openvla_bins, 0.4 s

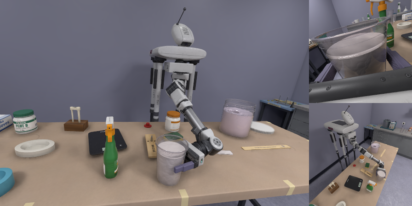R 52 205 522, -90 9 -43, -44 -26 86, 102. Base. Camera 421, 6 -96 -28

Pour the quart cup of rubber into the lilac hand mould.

128 129 128 128 128 128 220 128 128 128
